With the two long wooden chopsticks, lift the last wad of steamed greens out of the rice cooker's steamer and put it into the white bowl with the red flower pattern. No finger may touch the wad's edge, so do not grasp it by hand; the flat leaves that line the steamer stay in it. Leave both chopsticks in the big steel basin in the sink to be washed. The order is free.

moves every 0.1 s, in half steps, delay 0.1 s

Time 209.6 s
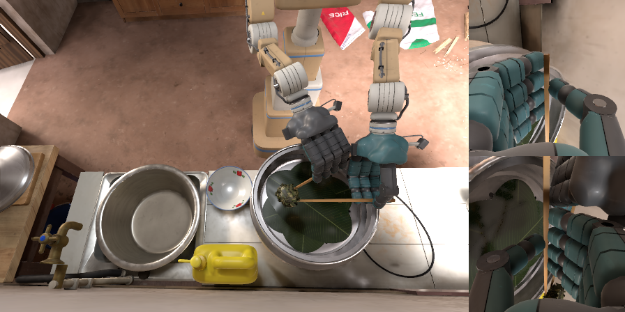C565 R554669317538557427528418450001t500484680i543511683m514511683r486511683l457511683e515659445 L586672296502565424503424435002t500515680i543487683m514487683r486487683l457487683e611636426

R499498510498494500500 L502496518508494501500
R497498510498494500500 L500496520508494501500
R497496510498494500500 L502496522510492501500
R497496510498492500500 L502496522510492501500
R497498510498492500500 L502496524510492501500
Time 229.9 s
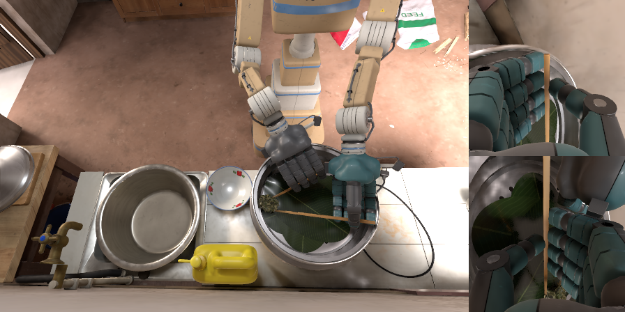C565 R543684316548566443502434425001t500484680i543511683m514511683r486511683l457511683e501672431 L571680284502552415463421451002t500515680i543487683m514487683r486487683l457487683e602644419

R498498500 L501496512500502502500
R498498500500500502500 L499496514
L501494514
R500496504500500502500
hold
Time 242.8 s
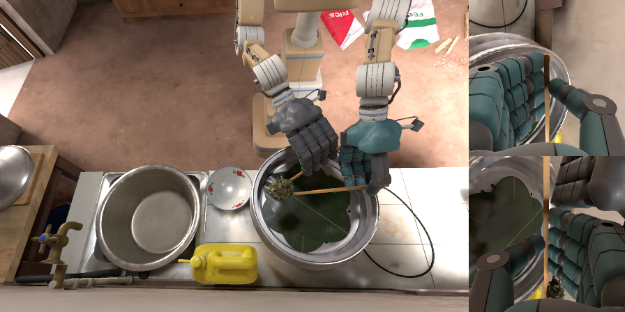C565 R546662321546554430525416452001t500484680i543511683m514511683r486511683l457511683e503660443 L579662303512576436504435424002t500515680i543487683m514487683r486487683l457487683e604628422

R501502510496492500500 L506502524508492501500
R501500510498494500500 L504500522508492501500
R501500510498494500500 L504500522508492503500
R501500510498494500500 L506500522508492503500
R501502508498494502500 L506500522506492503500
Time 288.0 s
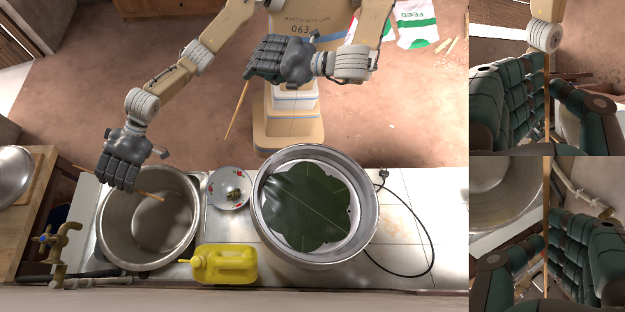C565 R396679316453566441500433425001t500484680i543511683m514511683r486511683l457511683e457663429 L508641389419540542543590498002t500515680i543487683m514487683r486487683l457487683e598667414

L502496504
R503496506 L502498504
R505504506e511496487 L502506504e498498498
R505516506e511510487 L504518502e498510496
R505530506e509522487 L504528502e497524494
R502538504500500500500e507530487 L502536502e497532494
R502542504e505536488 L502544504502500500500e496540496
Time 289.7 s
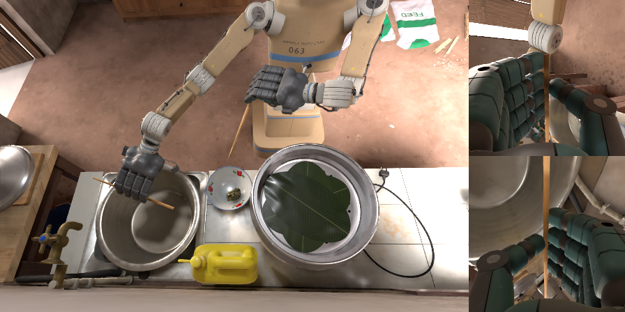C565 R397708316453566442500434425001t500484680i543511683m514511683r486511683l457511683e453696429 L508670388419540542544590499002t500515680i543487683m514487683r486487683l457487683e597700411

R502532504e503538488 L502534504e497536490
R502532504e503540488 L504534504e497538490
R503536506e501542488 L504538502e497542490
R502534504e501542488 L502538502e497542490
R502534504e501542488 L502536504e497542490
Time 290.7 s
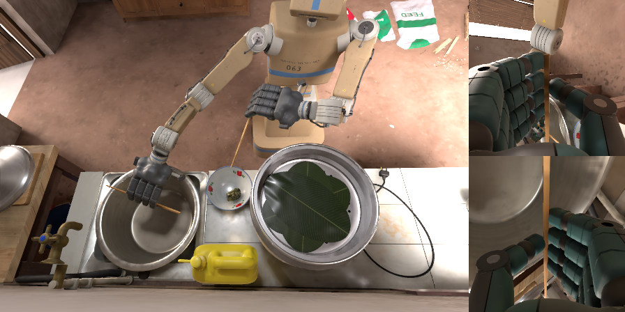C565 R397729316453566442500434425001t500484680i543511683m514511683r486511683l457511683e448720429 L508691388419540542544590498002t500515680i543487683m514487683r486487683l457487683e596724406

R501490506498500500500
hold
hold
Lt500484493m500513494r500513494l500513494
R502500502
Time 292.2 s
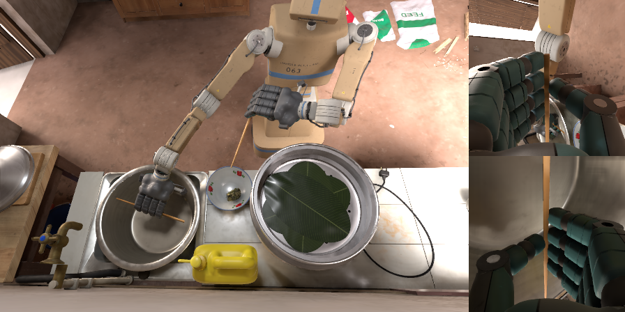C565 R394757311456575449495442419001t500484680i543511683m514511683r486511683l457511683e457722420 L508691389419541542544590498002t500515680i543487683m514487683r486487683l457487683e596724406

R500534500
R500524500
R502516502
R505512506
R503506510
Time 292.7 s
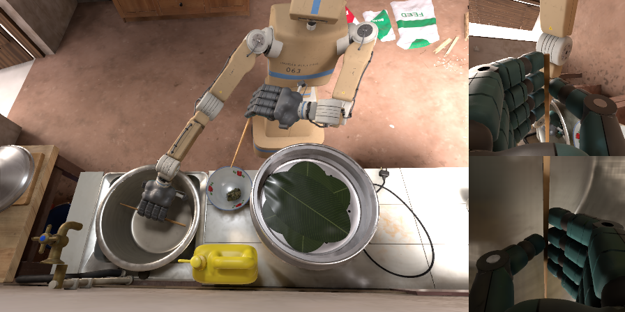C565 R393766309457575449495442419001t500484680i543511683m514511683r486511683l457511683e460721418 L508691389419541542544590498002t500515680i543487683m514487683r486487683l457487683e596724406

hold
R505494510
hold
Rt500515494i500492497m500492497r500492497l500492497
Rt500507498i500497499m500497499r500497499l500497499
Rt500499500i500501500m500501500r500501500l500501500
hold
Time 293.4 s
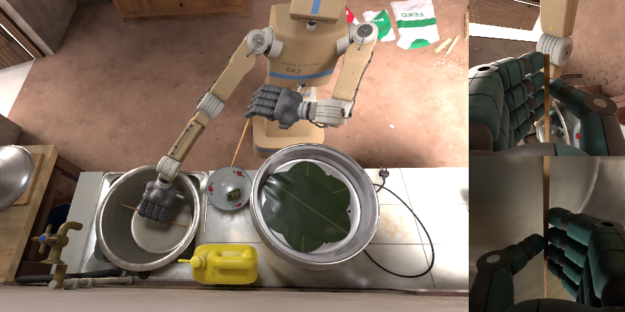C565 R393767309457575449495442419003t500483680i543512684m514512684r486512684l457512684e460721418 L508691389419541542544590498002t500515680i543487683m514487683r486487683l457487683e596724406

Rt500498500i500502500m500502500r500502500l500502500
Rt500498500i500502500m500502500r500502500l500502500
Rt500496500i500504500m500504500r500504500l500504500
Rt500490500i500510500m500510500r500510500l500510500
Rt500488500i500513500m500513500r500513500l500513500
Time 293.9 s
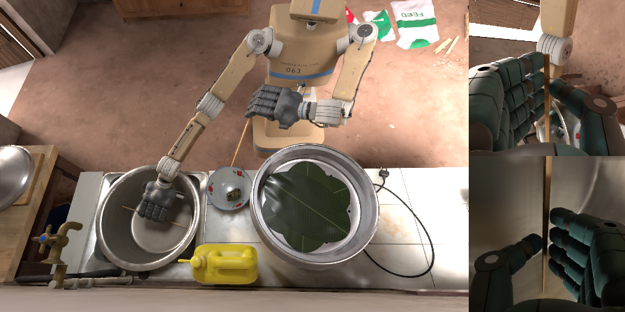C565 R393767309457575449495442419012t500479681i543517684m514517684r486517684l457517684e460721418 L508691389419541542544590498002t500515680i543487683m514487683r486487683l457487683e596724406

Rt500491500
hold
hold
hold
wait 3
R507470513t500504500i500496500m500496500r500496500l500496500
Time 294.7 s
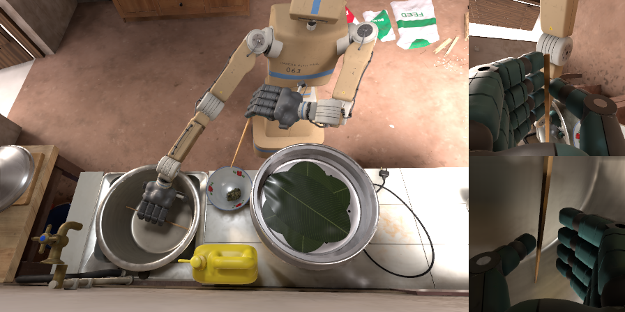C565 R393767309457575449495442419031t500470681i543527684m514527684r486527684l457527684e460721418 L508691389419541542544590498002t500515680i543487683m514487683r486487683l457487683e596724406

R512444519498500498500t500504499i500498500m500498500r500498500l500498500
R520426520497496492500t500510497i500496499m500496499r500496499l500496499
R534424515497490486500t500501500i500499500m500499500r500499500l500499500
R547430508496484480500t500507498i500497499m500497499r500497499l500497499
R558442503496480476500t500499501i500498500m500498500r500498500l500498500
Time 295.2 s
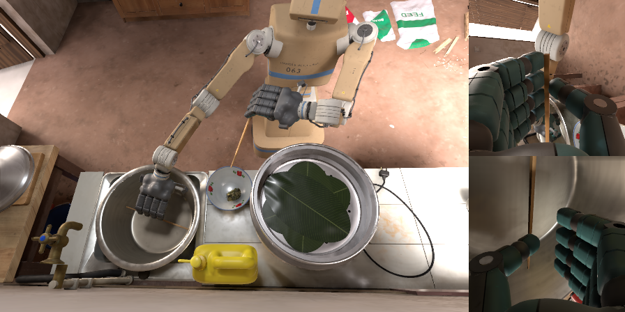C565 R400751312467577445495440420023t500476680i543524683m514524683r486524683l457524683e453720423 L508691389419541542544590498002t500515680i543487683m514487683r486487683l457487683e596724406

R567446504494476474500t500503500i500499500m500499500r500499500l500499500
R569442508494474474500t500507498i500497499m500497499r500497499l500497499
R569440512494472476500t500498500i500500501m500500501r500500501l500500501
R572438514494472476500t500497501
R572438518494470478500i500501501m500501501r500501501l500501501
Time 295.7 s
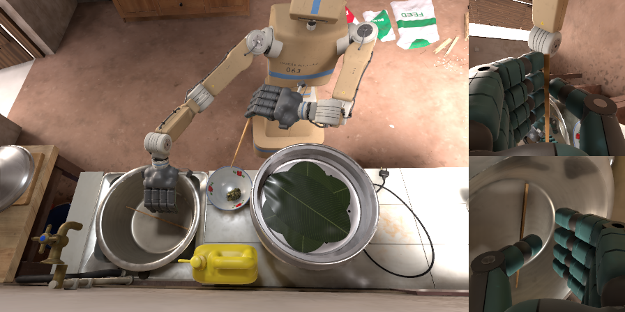C565 R418736313498577436501436423019t500478679i543522684m514522684r486522684l457522684e448716427 L508691389419541542544590498002t500515680i543487683m514487683r486487683l457487683e596724406

R572436522494468480500
R573436528494468482500
R573436531495468484500
R572436536495466484500
R570436540493466485500
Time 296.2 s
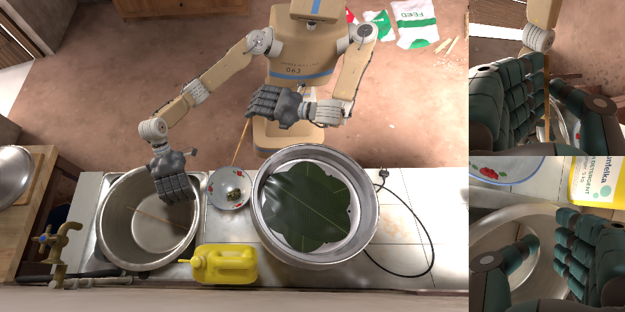C565 R438720320529572437514432428022t500475680i543523684m514523684r486523684l457523684e443712431 L508691389419541542544590498002t500515680i543487683m514487683r486487683l457487683e596724406

R568436546493466487500
R567438550495464488500
R563440554493464491500
R561442557493466491500
R558444561495466490500
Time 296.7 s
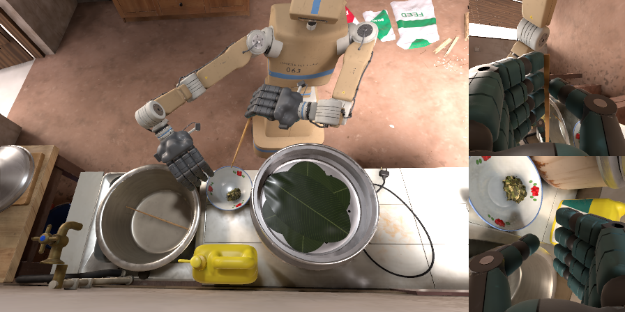C565 R456705333554564445528425440022t500475680i543523684m514523684r486523684l457523684e439708436 L508691389419541542544590498002t500515680i543487683m514487683r486487683l457487683e596724406

R558444563493464493500
R554446567493464493500
R553450572493464493500
R549452572493464495500
R547456570493464495500
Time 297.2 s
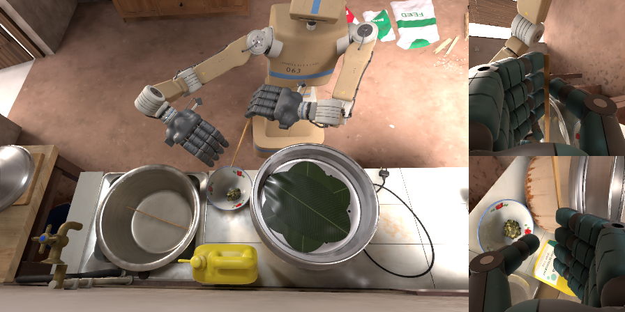C565 R470692351572558462542420456022t500475680i543523684m514523684r486523684l457523684e437704440 L508691389419541542544590498002t500515680i543487683m514487683r486487683l457487683e596724406

R548466564495468494500
R545480552496474496500
R538488539498480496500
R531490529498486498500
R520494518498492498500
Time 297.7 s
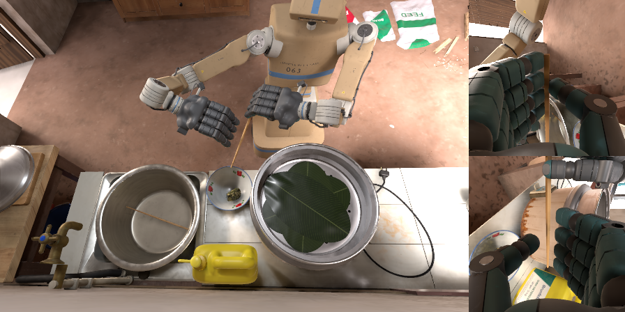C565 R481687363580555477548418469022t500475680i543523684m514523684r486523684l457523684e435704442 L508691389419541542544590498002t500515680i543487683m514487683r486487683l457487683e596724406

hold
hold
hold
R512502501
R522510498502500500500
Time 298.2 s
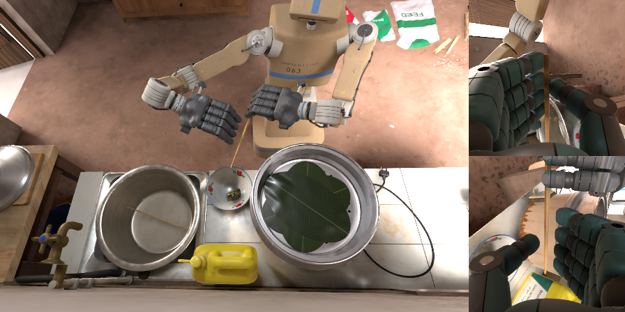C565 R482687364581555478547417470022t500475680i543523684m514523684r486523684l457523684e435704442 L508691389419541542544590498002t500515680i543487683m514487683r486487683l457487683e596724406

R530514495
R532516495
R530516497
R524512498
R520508498
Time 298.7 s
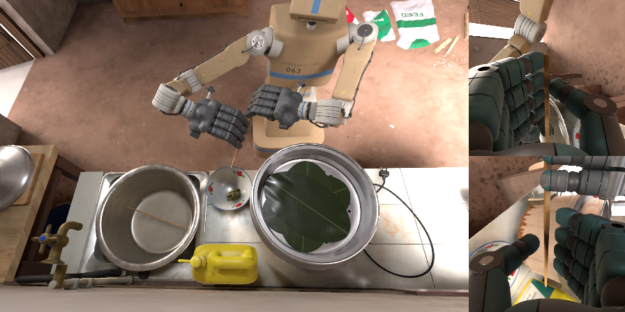C565 R490692362581555478548418469022t500475680i543523684m514523684r486523684l457523684e437709440 L508691389419541542544590498002t500515680i543487683m514487683r486487683l457487683e596724406

R516504499500502500500
hold
R502498504500500500500
hold
hold
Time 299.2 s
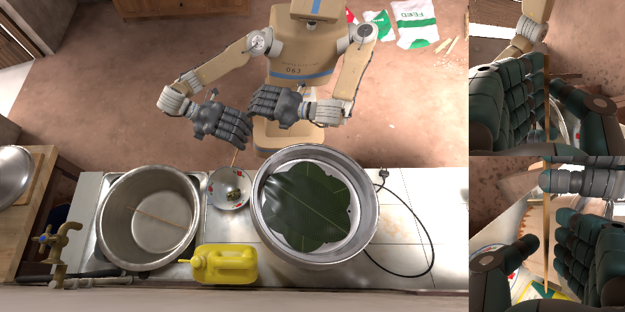C565 R492694361581555478547418468022t500475680i543523684m514523684r486523684l457523684e437710440 L508691389419541542544590498002t500515680i543487683m514487683r486487683l457487683e596724406

Rt500503500i500496500m500496500r500496500l500496500
Rt500505500i500494500m500494500r500494500l500494500
hold
Rt500505500i500494500m500494500r500494500l500494500
Rt500505500i500494500m500494500r500494500l500494500
Rt500505500i500494500m500494500r500494500l500494500
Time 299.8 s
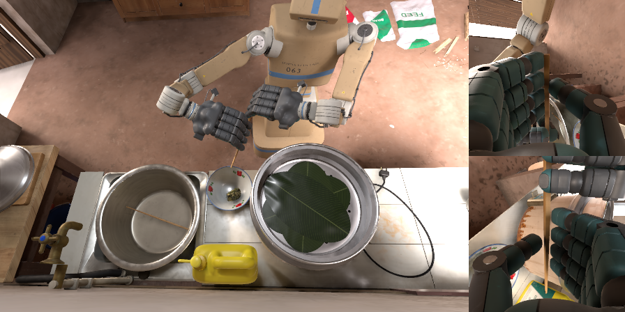C565 R492694361581555478547418468009t500480680i543515684m514515684r486515684l457515684e437710440 L508691389419541542544590498002t500515680i543487683m514487683r486487683l457487683e596724406

Rt500505500i500494500m500494500r500494500l500494500
Rt500501500i500499500m500499500r500497500l500497500
Rt500508497i500497498m500497498r500497498l500497498
Rt500515493i500494497m500494497r500494497l500494497
Rt500521490i500491496m500491496r500491496l500491496
hold
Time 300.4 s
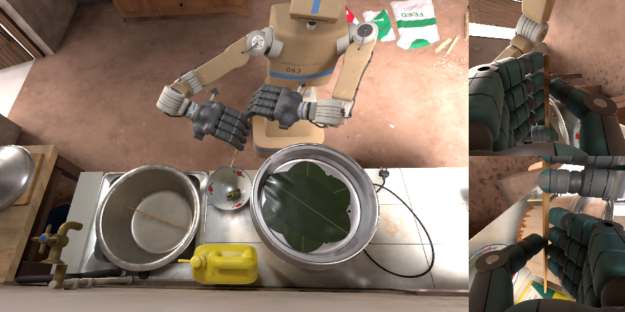C565 R492694361581555478547418468003t500483680i543512684m514512684r486512684l457512684e437710440 L508691389419541542544590498002t500515680i543487683m514487683r486487683l457487683e596724406

Ri500491496m500491496r500491496l500491496
Rt500518492
hold
Lt500488495m500510495r500510495l500510495
Lt500496499i500500501m500503499r500503499l500503499
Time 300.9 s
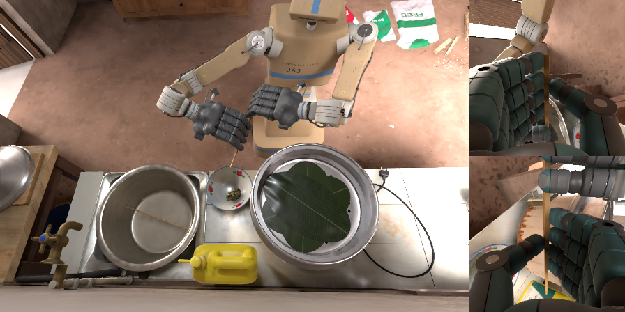C565 R492694361581555478547418468002t500484679i543512684m514512684r486512684l457512684e437710440 L508691389419541542544590497002t500515680i543487683m514487683r486487683l457487683e596724406

Lt500501500i500499500m500499500r500499500l500499500
Lt500501500i500499500m500499500r500499500l500499500
Lt500502500i500498500m500498500r500498500l500498500
Lt500502500i500498500m500498500r500498500l500498500
Lt500506500i500494500m500494500r500494500l500494500
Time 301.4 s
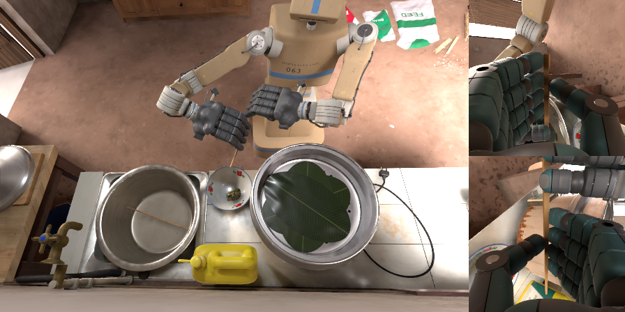C565 R492694361581555478547418468001t500484679i543511683m514511683r486511683l457511683e437710440 L508691389419541542544590498007t500518680i543485683m514485683r486485683l457485683e596724406

Lt500510500i500492500m500492500r500492500l500493500
Lt500508500i500494500m500494500r500494500l500494500
Li500496500m500496500r500496500l500496500
hold
hold
hold
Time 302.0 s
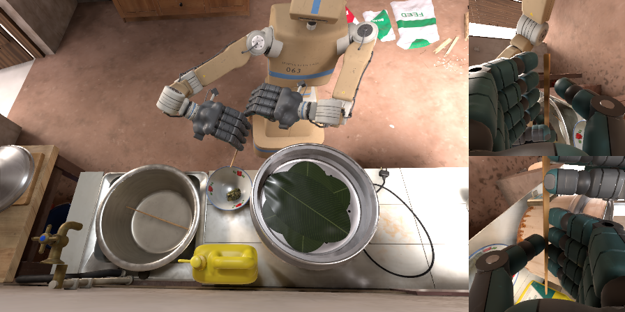C565 R492694361581555478547418468001t500484679i543511683m514511683r486511683l457511683e437710440 L508691389419541542544590498024t500526680i543477683m514477683r486477683l457477683e596724406

hold
hold
L502498502
hold
L502498502
L502498502
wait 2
L518488494t500503500i500497500m500497500r500497500l500497500
R502496502 L535480487t500509500i500491500m500491500r500491500l500491500
R500498496500502500500 L552472479t500514500i500486500m500486500r500486500l500486500
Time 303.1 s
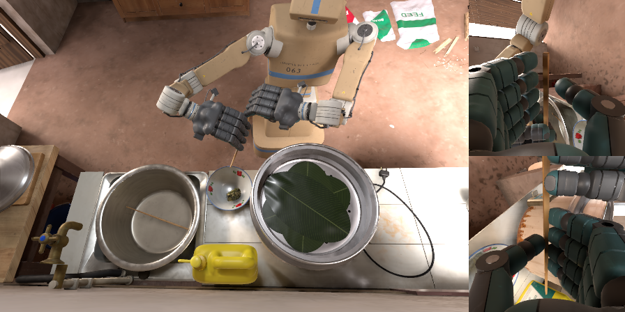C565 R491694361581555478547418468001t500484679i543511683m514511683r486511683l457511683e437710440 L510690387419541542544590498026t500527680i543476683m514476683r486476683l457476683e599723405

R493500487500508502500 L558468477t500516500i500485500m500485500r500485500l500485500
R472506460500520504500 L545474486i500489500m500489500r500489500l500489500
R454512438501530506500 L526484502500500502500
R443516429501534508500 L515490509
R439516429501536510500 L515490509
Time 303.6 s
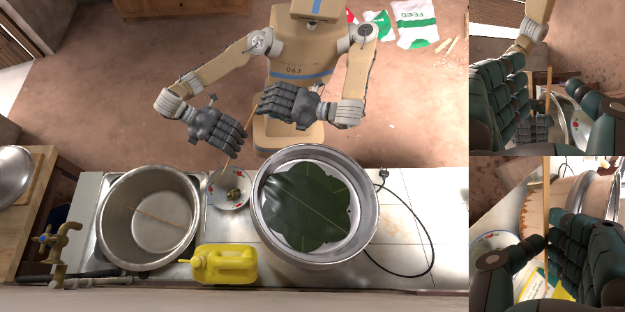C565 R484696350574557466544419460001t500484679i543511683m514511683r486511683l457511683e439710437 L521685384418540541543590498058t500543680i543459683m514459683r486459683l457459683e606720401

R438516431499536510500 L515490509
R436518436499536510500 L515490509
R430520440501538510500 L515490509
R427520446501538510500 L517490509
R425522451501536510500 L517492510
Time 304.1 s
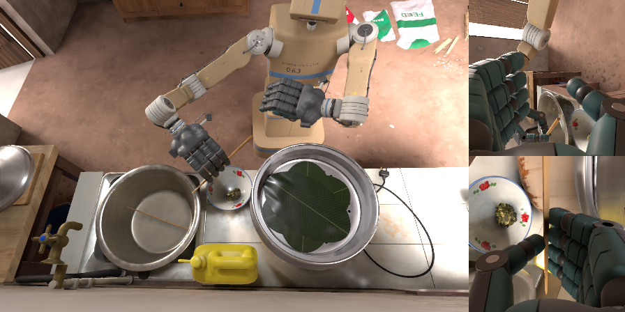C565 R464702331554564445535424445001t500484679i543511683m514511683r486511683l457511683e441709433 L525683385418540541543590498059t500544680i543459683m514459683r486459683l457459683e609720401

R423522453503536512500 L515492511
R420524457503536514500 L515492511
R421524465503536514500 L517492510
R419524471503536514500 L517492510
R419524475503536514500 L517492510
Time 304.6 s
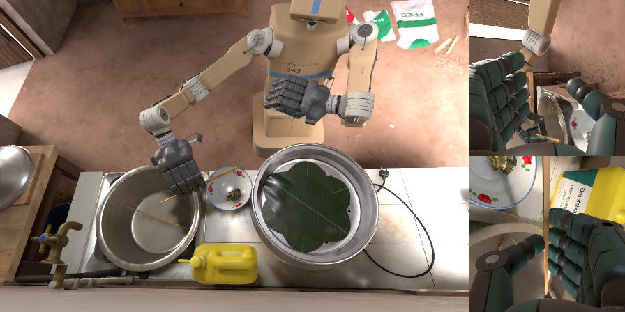C565 R442710318527570434522429433001t500484679i543511683m514511683r486511683l457511683e445708429 L529682387418540541543590498059t500544680i543459683m514459683r486459683l457459683e611721400

R418524479503534516500 L515492511
R416522486503534516500 L515492513
R417522492505534516500 L517492512
R419522495506534518500 L517492512
R422520503506534520500 L517492512
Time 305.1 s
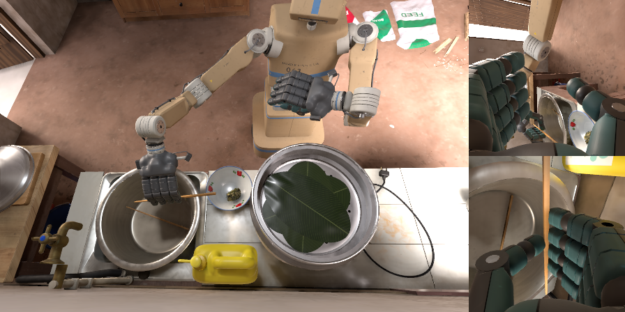C565 R418718313497575434509435425001t500484679i543511683m514511683r486511683l457511683e449707425 L533680390418540541543590498059t500544680i543459683m514459683r486459683l457459683e614722400

R422520507508532521500 L517494512
R423520513508530521500 L517494512
R429524518508530521500 L517494512
R438534520510528521500 L515494513
R449550519510522519500 L513494511500502500500
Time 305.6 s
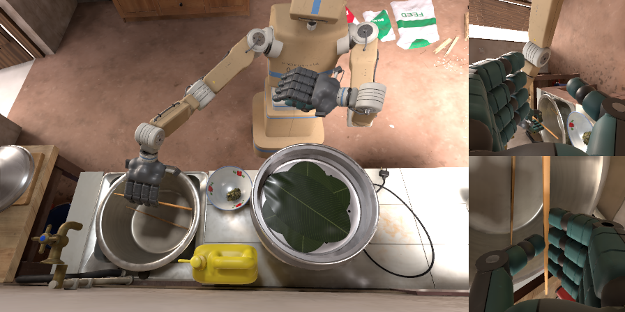C565 R396726315466577446497442419001t500484679i543511683m514511683r486511683l457511683e453706421 L537679393418540541543590498059t500544680i543459683m514459683r486459683l457459683e617723399

R469572513505512512500 L511496507
R488592505
R494594501
R496588498
R498572500
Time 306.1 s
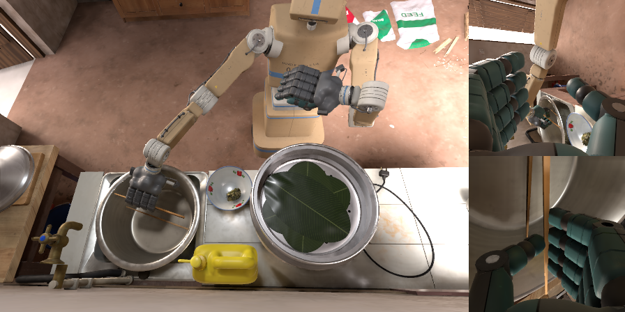C565 R389749316457576452495445417001t500484679i543511683m514511683r486511683l457511683e454716421 L538679394419540542543590498059t500544680i543459683m514459683r486459683l457459683e618723399

R498556502
R500540504
R502528504
R503518506
R503512508
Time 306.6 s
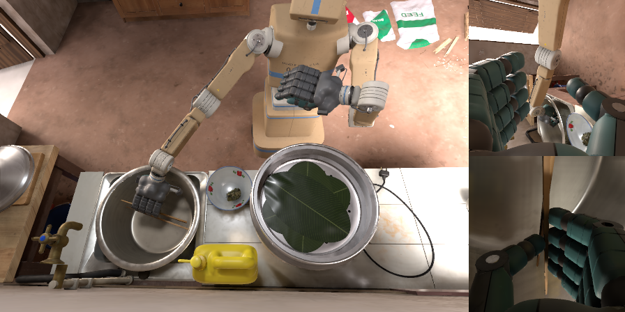C565 R387763314457576452495445417001t500484679i543511683m514511683r486511683l457511683e456719420 L538679394419540542543590498059t500544680i543459683m514459683r486459683l457459683e618723399

hold
hold
R507494507
hold
hold
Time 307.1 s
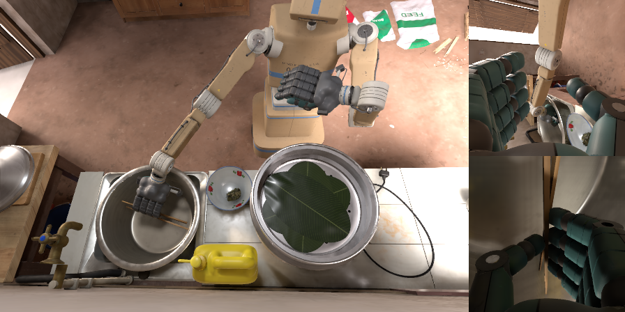C565 R387765314457576452495445417001t500484679i543511683m514511683r486511683l457511683e457719420 L538679394419540542543590498059t500544680i543459683m514459683r486459683l457459683e618723399

hold
hold
hold
R507492507
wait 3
Rt500509496i500495498m500495498r500495498l500496498
Rt500501500i500501500m500501500r500501500l500499500
Rt500499500l500501500
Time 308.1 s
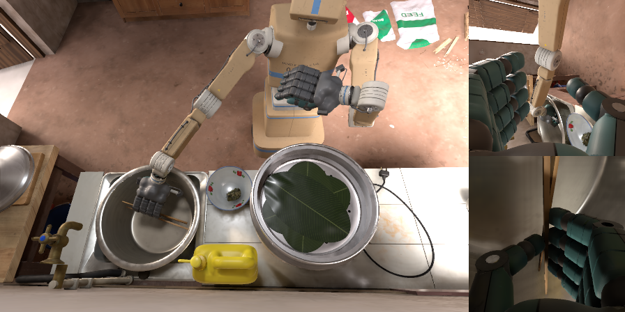C565 R387764314457576452495445417002t500484679i543511683m514511683r486511683l457511683e457718419 L538679394419540542543590498059t500544680i543459683m514459683r486459683l457459683e618723399

Rt500499500i500502500m500502500r500502500l500502500
Rt500498500i500502500m500502500r500502500l500502500
Rt500498500i500503500m500503500r500503500l500503500
Rt500490500i500510500m500510500r500510500l500510500
Rt500487500i500513500m500513500r500513500l500513500
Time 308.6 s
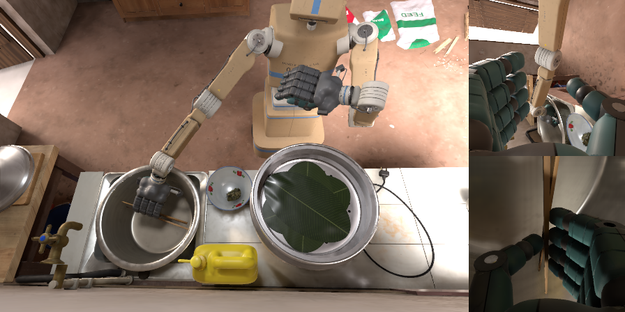C565 R387764314457576452495445417008t500481680i543514683m514514683r486514683l457514683e457718419 L538679394419540542543590498059t500544680i543459683m514459683r486459683l457459683e618723399

Rt500490500
hold
Ri500503500m500503500r500503500l500503500
hold
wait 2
R507470513t500494500i500506500m500506500r500506500l500506500
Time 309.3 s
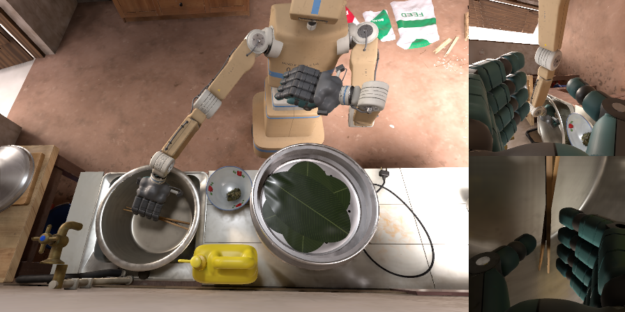C565 R387764314457576452495445417031t500470680i543527684m514527684r486527684l457527684e457718419 L538679394419540542543590498059t500544680i543459683m514459683r486459683l457459683e618723399

R510444517500502500500t500488500i500511500m500511500r500511500l500511500
R508424519500502498500t500486500i500513500m500513500r500513500l500513500
R510412521499502494500 L502496504
R510402525501506488500
R511398527503508484500
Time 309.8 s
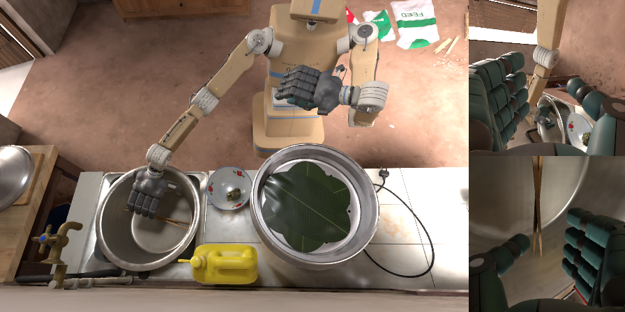C565 R389748317459577452492445417056t500458680i543540684m514540684r486540684l457540684e453714422 L538679394419540542543590498059t500544680i543459683m514459683r486459683l457459683e618723399

R517400533502506480500
R522404540504506478500
R526412548508506475500
R533418555510504475500
R540430565512502473500
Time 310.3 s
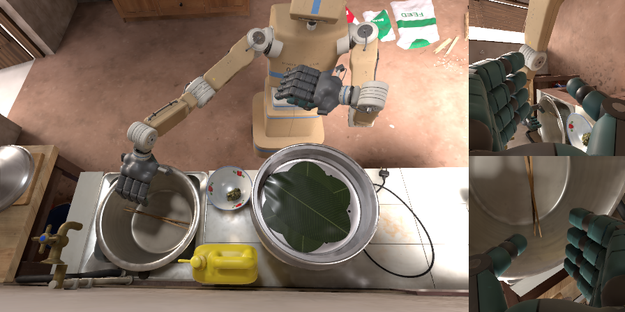C565 R394723326473587458477452416059t500456680i543541684m514541684r486541684l457541684e452695421 L538679394419540542543590498059t500544680i543459683m514459683r486459683l457459683e618723399

R545442572515500470500
R549454576520498472500
R555462579522498472500
R553470579524498474500
R551474578524496476500
